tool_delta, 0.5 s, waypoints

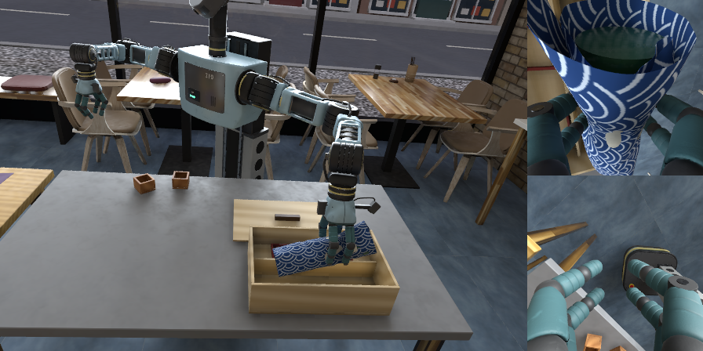R -611 544 1321, 0 100 1, 53 -1 85, 27, tips 18 -21 131, 19 21 131, -19 21 131, -19 -21 131. L 210 557 634, 2 97 -25, 5 -25 -97, 49, tips 18 34 130, 19 -31 130, -19 -35 132, -19 36 131. Base. Camera 704, 4 50 86, 100 -8 0

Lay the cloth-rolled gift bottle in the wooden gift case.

R500500500500500500501t500500500i500500500m500500500r500500500 L498499497500500500485t500471491i500541482m500548478r500455482 B500500500
